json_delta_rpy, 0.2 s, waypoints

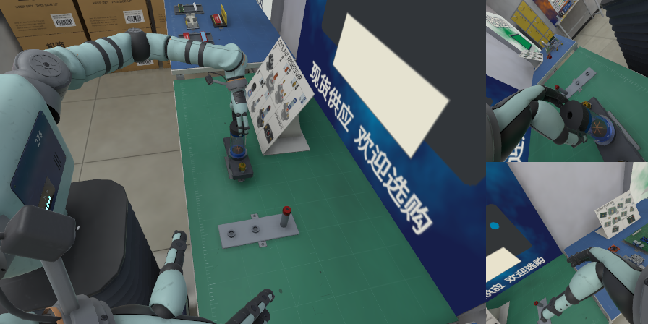R 363 -303 528, 44 75 -48, 71 -63 -33, 81, tips 13 -10 103, 18 89 104, 3 90 105. L 509 281 193, 1 -1 -100, -12 99 -1, 54, tips 14 -7 105, 19 -75 106, 4 -72 105. Base. Camera 352 -412 801, 17 65 -74, 98 -22 3

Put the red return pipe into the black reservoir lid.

{"right": {"position": {"x": 0.2, "y": 0.2, "z": 0.0}, "rotation": {"roll": 0.0, "pitch": 0.1, "yaw": 0.0}}, "left": {"position": {"x": 1.4, "y": -3.5, "z": 17.5}, "rotation": {"roll": -0.1, "pitch": -1.8, "yaw": 3.8}, "grip": 0.78, "thumb": {"thumb_x": -1.5, "thumb_y": 1.9, "thumb_z": 0.0}, "index": {"index_x": 1.0, "index_y": 0.1, "index_z": 0.0}, "middle": {"middle_x": 2.1, "middle_y": -0.4, "middle_z": 0.0}}}
